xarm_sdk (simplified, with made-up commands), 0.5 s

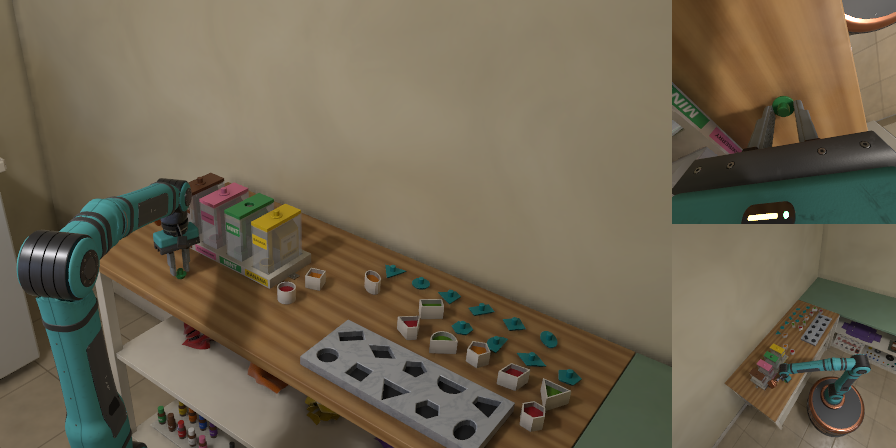R 377 373 28, 0 0 -100, -100 -9 0, 27. Base. Camera -104 -1220 1103, 45 74 -50, 86 -51 2
arm.set_servo_cartesian([376.6, 373.3, 28.1, 180.0, 0.0, -84.6])
arm.set_gripper_position(212)
base.move(0.0, 0.0, 0.0)

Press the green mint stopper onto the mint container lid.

arm.set_servo_cartesian([376.4, 373.1, 26.1, 179.9, 0.0, -84.6])
arm.set_gripper_position(142)
base.move(0.1, 0.0, 0.0)
